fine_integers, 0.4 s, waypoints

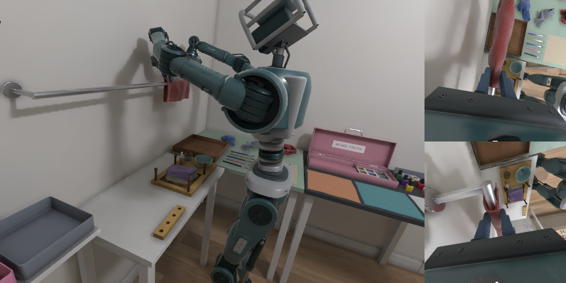R 553 -300 478, 0 35 -94, -100 -1 0, 21. L 551 -113 479, 0 -46 -89, -100 0 0, 21. Base. Camera -58 816 586, 32 -88 -36, -92 -38 10
55259,-30008,47846,-20446,20132,3609,2141,55092,-11283,47921,19562,-19599,4743,2131,0,0,0

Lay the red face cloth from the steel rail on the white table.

55352,-30034,48170,-20345,20201,3589,1644,55186,-11325,48172,19579,-19617,4710,1683,-1,22,1
